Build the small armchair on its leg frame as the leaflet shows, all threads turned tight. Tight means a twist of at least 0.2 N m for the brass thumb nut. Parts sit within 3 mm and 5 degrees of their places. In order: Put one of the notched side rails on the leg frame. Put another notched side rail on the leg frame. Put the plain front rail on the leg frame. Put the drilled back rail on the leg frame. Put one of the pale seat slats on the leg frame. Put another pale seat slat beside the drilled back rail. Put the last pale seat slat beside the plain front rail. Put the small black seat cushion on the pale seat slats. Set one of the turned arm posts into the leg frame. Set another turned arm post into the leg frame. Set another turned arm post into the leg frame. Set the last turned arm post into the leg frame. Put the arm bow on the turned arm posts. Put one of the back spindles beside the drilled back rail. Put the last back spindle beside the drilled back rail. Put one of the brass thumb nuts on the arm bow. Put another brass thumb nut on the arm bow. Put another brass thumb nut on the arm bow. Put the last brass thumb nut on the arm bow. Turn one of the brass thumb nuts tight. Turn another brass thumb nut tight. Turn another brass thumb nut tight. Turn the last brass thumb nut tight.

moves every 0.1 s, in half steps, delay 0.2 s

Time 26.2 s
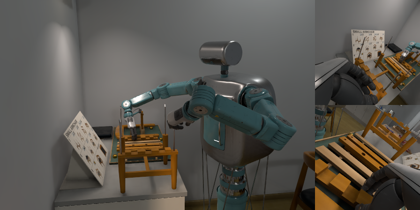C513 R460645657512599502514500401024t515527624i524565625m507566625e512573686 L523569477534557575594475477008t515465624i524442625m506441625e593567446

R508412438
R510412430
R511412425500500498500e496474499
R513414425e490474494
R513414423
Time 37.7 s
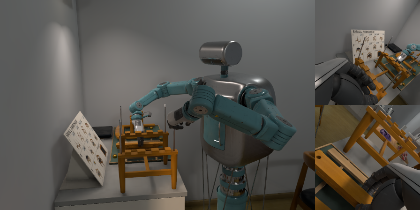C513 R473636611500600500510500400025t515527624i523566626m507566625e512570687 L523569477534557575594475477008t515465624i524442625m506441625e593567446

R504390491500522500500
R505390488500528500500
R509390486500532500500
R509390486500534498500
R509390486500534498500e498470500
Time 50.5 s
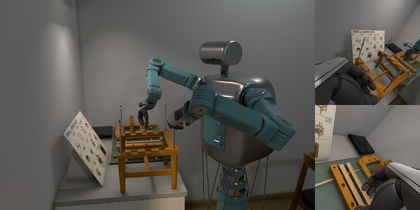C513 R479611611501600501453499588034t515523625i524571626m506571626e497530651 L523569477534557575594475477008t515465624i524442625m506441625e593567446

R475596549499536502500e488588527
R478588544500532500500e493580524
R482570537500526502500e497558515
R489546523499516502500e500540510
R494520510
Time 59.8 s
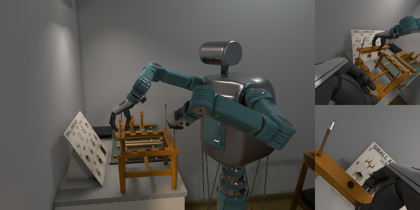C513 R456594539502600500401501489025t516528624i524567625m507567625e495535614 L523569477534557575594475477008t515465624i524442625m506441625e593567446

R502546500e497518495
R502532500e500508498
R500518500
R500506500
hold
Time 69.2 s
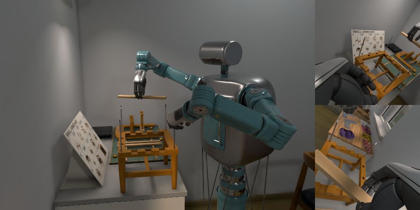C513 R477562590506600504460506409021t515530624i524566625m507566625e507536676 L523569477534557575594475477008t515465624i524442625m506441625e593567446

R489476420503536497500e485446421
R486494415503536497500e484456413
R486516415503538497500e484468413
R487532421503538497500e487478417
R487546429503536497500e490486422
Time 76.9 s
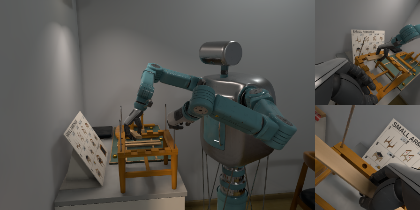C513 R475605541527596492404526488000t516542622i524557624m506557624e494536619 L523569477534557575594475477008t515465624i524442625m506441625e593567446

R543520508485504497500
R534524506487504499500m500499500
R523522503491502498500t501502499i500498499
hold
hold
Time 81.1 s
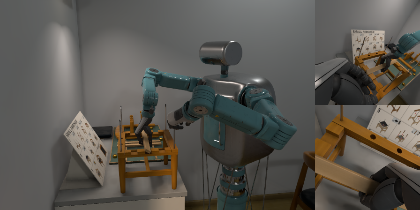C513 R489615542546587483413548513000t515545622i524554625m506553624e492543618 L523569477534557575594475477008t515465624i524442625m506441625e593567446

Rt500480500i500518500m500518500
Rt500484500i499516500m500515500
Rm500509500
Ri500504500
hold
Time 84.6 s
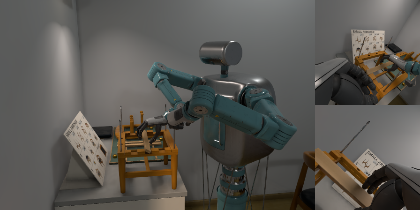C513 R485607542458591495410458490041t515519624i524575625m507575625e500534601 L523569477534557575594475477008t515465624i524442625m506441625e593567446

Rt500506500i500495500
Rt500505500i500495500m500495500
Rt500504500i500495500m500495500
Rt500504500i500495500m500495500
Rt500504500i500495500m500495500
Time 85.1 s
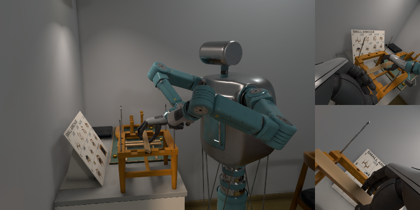C513 R485607542458591495410458490028t515526624i524568625m507569625e500534601 L523569477534557575594475477008t515465624i524442625m506441625e593567446

Rt500499500i500499500m500498500
Rt500507498i499497499m500498499
Rt501515496i499494498m500495498
Rt501520494i499491497m499493497
hold
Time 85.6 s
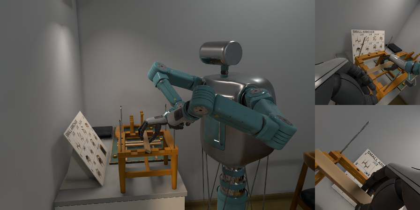C513 R485607542458591495410458490023t515527624i524565626m507565625e500534601 L523569477534557575594475477008t515465624i524442625m506441625e593567446

Ri499490498m499491497
Rt502518495
Ri498490497
hold
hold
R500494500502502489500
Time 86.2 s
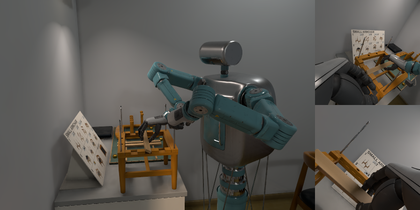C513 R485607542458591495410458490021t515529624i524564626m506565625e500534601 L523569477534557575594475477008t515465624i524442625m506441625e593567446

R500490500501502477500
R498492500503502469500
R498496500502500467500
R498498499503500477500
R500500500501500487500
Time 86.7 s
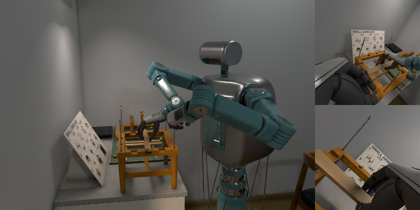C513 R485606542474596497404473491021t515529624i523564625m506565625e499533606 L523569477534557575594475477008t515465624i524442625m506441625e593567446

R502500500
hold
hold
R500502498501500487500
R498504499505500476500e497498513
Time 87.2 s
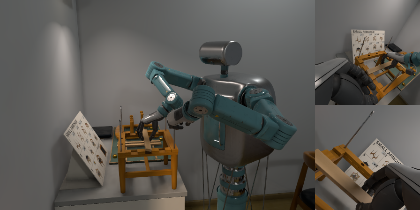C513 R485606542482598498402482490021t515529624i523565625m506565625e497534609 L523569477534557575594475477008t515465624i524442625m506441625e593567446

R496506499504500472500
R496508499503500477500
R496510499502500481500
R496510501501500485500
R496504501500500492500
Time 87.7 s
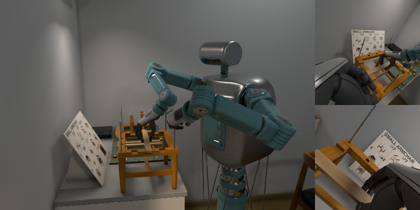C513 R485608542501600501401501490021t515529624i523565625m506565625e496535612 L523569477534557575594475477008t515465624i524442625m506441625e593567446

hold
R500500500
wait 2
Rt501509498i500495499m500496498
Rt499500500i500499500m500499500
Rt500499500i500501500m500501500
Rt500499500i500502500m500502500
Rt500499500i500503500m500503500
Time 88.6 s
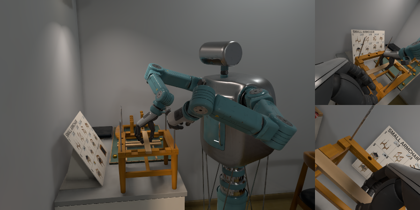C513 R485609542506600501401506490023t515527625i524565626m506565626e495536613 L523569477534557575594475477008t515465624i524442625m506441625e593567446

Rt500498500i500503500m500503500
Rt500496500i500504500m500504500
hold
hold
Rt501499500
hold
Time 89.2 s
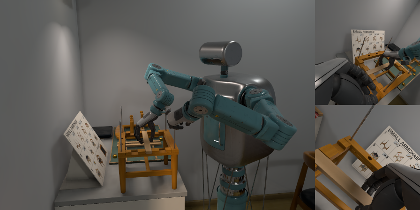C513 R485609542506600501401506490032t514523625i524570626m506571625e495536613 L523569477534557575594475477008t515465624i524442625m506441625e593567446

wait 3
R500486500
R500458500
R499428506500504500500t500503499i500498499m500499499
R496406519502508500500t500508499i500495499m500496499
R494410543502516500500t500503500i500498500m500499500e515446538
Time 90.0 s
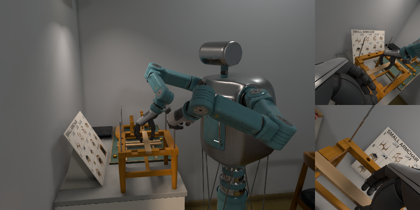C513 R485605542506600501401506490034t515523625i524571626m506571625e495535614 L523569477534557575594475477008t515465624i524442625m506441625e593567446

R488430573500528502500t500507499i499497500m500497500
R487456592500536502500t500497500i500501500m500500501
R486480596502538501500
R485502594502540501500
R487520592502540501500e498502554
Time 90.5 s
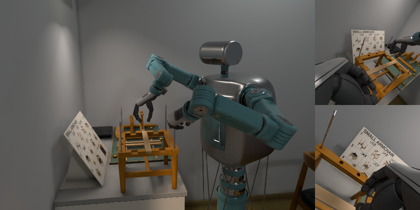C513 R483585556505600500401505509023t515529624i523567625m506568625e498524626 L523569477534557575594475477008t515465624i524442625m506441625e593567446

R486534590502540501500e497508550
R487546585502540501500e494518545
R486556581502540500500e492526543
R488562579502540500500
R490566578502538501500
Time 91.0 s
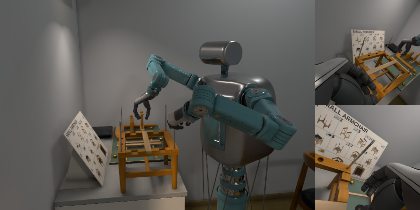C513 R479591580504600499410504543029t515525624i524568625m506569626e497525640 L523569477534557575594475477008t515465624i524442625m506441625e593567446

R489568577502538501500
R489570575502540501500
R487568575502540501500
R487568575500538502500e498534533
R489568575500538502500
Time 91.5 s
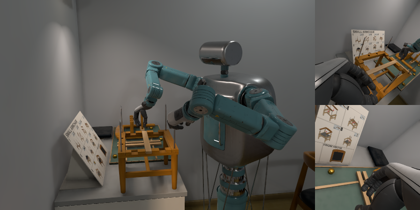C513 R476608600503600499431503572029t515525624i524568625m506569626e495535650 L523569477534557575594475477008t515465624i524442625m506441625e593567446

R489570575502540501500
R489570577502540501500
R487570577500538502500
R487570577500538502500e510556541
R490564570502536501500e511558538
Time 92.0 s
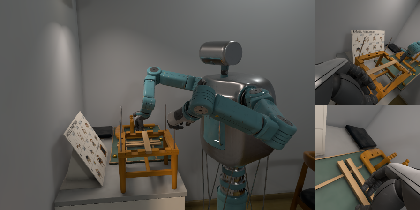C513 R473627620502600500461501592029t515525624i524568625m506569626e495545659 L523569477534557575594475477008t515465624i524442625m506441625e593567446

R491554560502528501500e511552530
R495536538500518502500e509532520
R498516517
R499502504500502502500
hold
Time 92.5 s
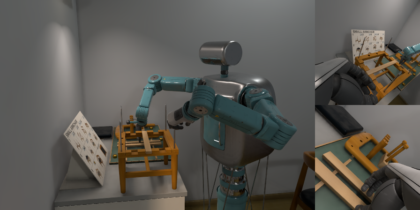C513 R470642636501600500488500599029t515525624i524568625m506569626e497558668 L523569477534557575594475477008t515465624i524442625m506441625e593567446

hold
R501514496
R501528494
R501534496
R501530498e499526496
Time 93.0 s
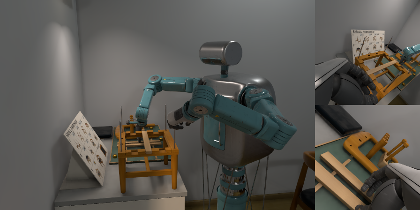C513 R470643637500600501489499599029t515525624i524568625m506569626e497559668 L523569477534557575594475477008t515465624i524442625m506441625e593567446

R501518498e502524501
R499506496
R500504498
R500506500
R500506500m501501500
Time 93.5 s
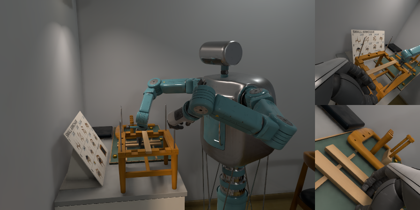C513 R470649636500600501489499599029t515525624i524568625m506568625e497564666 L523569477534557575594475477008t515465624i524442625m506441625e593567446

hold
Rm501502500
Rt500502500i500498500m500498500
Rt500504500i500496500m500496500
hold
Rt500503500i500496500m500496500
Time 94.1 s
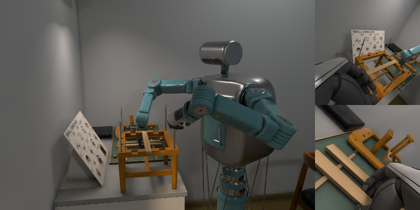C513 R470649636500600501489499599027t515526624i524567625m506567625e497564666 L523569477534557575594475477008t515465624i524442625m506441625e593567446

Rt500502500i500499500m500499500
Rt501509498i499497499m500497499
Rt501516495i499494498m500494497
Rt501518495i499493498m500493497
Rt501518495i499492498m500492498
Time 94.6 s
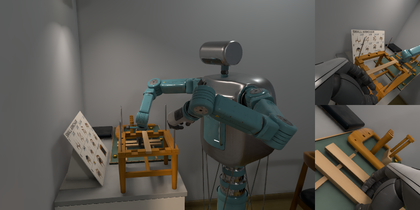C513 R470649636500600501489499599022t515528624i524565625m506565625e497564666 L523569477534557575594475477008t515465624i524442625m506441625e593567446

Rt501517495
Rm499492497
hold
hold
hold
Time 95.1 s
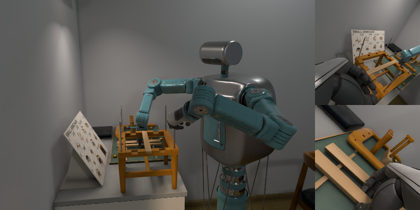C513 R470649636500600501489499599021t515529624i524565625m506564625e497564666 L523569477534557575594475477008t515465624i524442625m506441625e593567446

R502482500
R501456498500498500500
R501428494500494500500
R501412487500488502500
R500402482502482501500e507452513
R498396476502476501500e505448505
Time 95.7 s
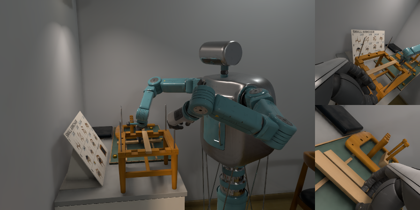C513 R470641635500600501487499599021t515529624i524565625m506564625e498561668 L523569477534557575594475477008t515465624i524442625m506441625e593567446

R500394473503474503500e508448506
R500394475503474503500e510448506
R500394475503474503500e510438500
R500394473502474501500e515426494
R500394473502472501500e519424493
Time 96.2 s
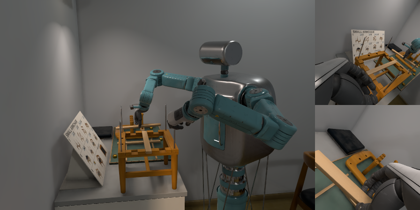C513 R470614629496600503467496594021t515529624i524565625m506564625e500548670 L523569477534557575594475477008t515465624i524442625m506441625e593567446

R500396475505472503500e523428493
R499392471503472503500e526426490
R502398467503472503500e529426485
R499402453503472503500e524436478
R498410441503470503500e515448470
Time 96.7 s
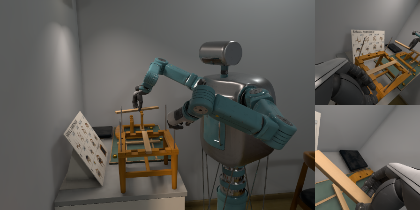C513 R470586622493600504444493583021t515529624i524565625m506564625e505528669 L523569477534557575594475477008t515465624i524442625m506441625e593567446

R499422428503468503500e507458459
R501436416503466503500e502462448
R500454403503468503500e495468437
R500470395503470503500e493474428
R499486393501470504500e490482424
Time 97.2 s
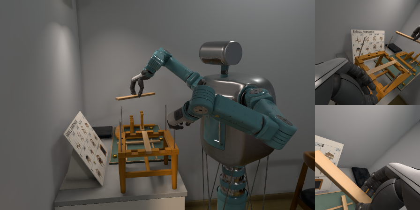C513 R470564606488599504424489564021t515529624i524565625m506564625e509515659 L523569477534557575594475477008t515465624i524442625m506441625e593567446

R499498393501470504500e490490424
R499508393501472504500
R499520393501472504500
R500534397501470504500
R500546403501468504500t500517495i499491497
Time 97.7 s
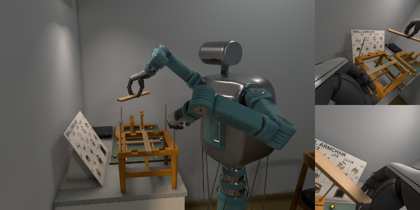C513 R470560578485599503410485541021t515529624i524565625m506564625e506511639 L523569477534557575594475477008t515465624i524442625m506441625e593567446

R500562414503468503500
R499576424503470503500
R500588438501470504500
R500596449501472504500
R500600455501474504500
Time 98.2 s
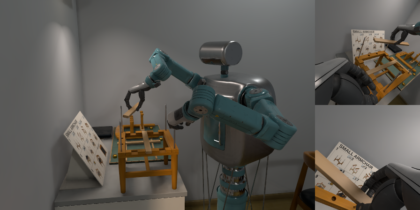C513 R470574554481598501403481514021t515529624i524564625m506564625e502517622 L523569477534557575594475477008t515465624i524442625m506441625e593567446

R500596457501474504500e483548471
R501580469500480502500e488540476
R500560484500488500500e492528485
R500534492
R500512498
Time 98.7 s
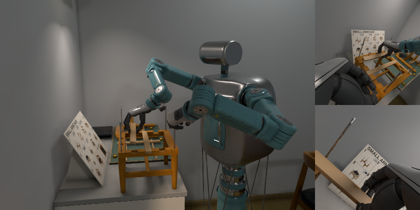C513 R470598542479598498403479492021t514529624i524564625m506564625e497530613 L523569477534557575594475477008t515465624i524442625m506441625e593567446

hold
hold
hold
R500502500500502502500
R500506502
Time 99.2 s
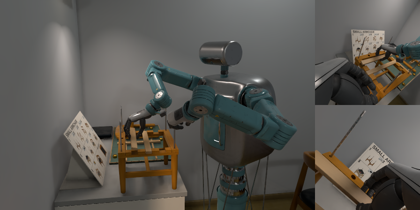C513 R470603541479598497403479490021t514529624i524564625m506564625e497532612 L523569477534557575594475477008t515465624i524442625m506441625e593567446

R500512502
R500514502
R504508501
R508502500
hold
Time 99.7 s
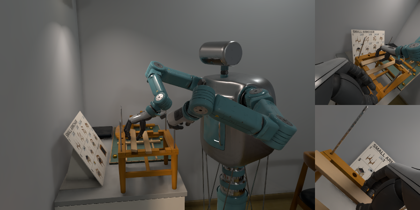C513 R470605541478598498403478490021t514529624i524564625m506564625e496533611 L523569477534557575594475477008t515465624i524442625m506441625e593567446

R502500500
hold
hold
R500502498500500490500
R497504497501502479500
R496508499503502477500
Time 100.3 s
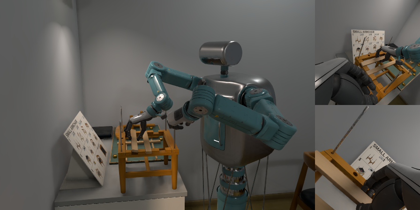C513 R471605541478598498403478490021t514529624i524564625m506565625e496534611 L523569477534557575594475477008t515465624i524442625m506441625e593567446

R496510499503500479500t503517495
R496510499502500483500
R496508499501500485500
hold
R498502500
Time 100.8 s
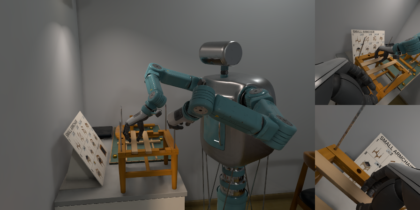C513 R470607541496600500401496491021t514529624i524565625m506565625e495536613 L523569477534557575594475477008t515465624i524442625m506441625e593567446

R498500500500500500500
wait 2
Rt501509498i499496499m500496499
Rt499500500i500500501m500500501
Rt500499500i500501500m500501500
Rt500499500i500501500m500502500
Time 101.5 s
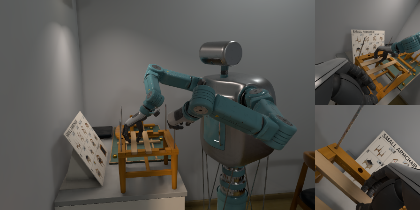C513 R470608541499600500400499491023t514527624i524565626m506566626e495537613 L523569477534557575594475477008t515465624i524442625m506441625e593567446

Rt500499499i500502499m500502499
Rt500498500i500503500m500503500
Rt500497500i500503500
Rm500502500
Rt501498500i500502500
Rm500501500
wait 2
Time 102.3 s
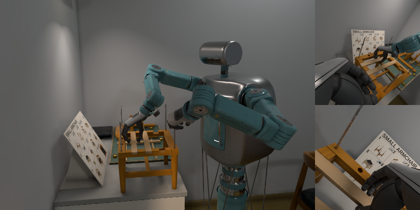C513 R470608541499600500400499491032t515523624i524570625m506570625e495537613 L523569477534557575594475477008t515465624i524442625m506441625e593567446

R500484500
R500458500e508472506 Le500498500
R500426502e513456511
R500400500m500501500e517448512
R500390508500502500500
R501388520500506500500
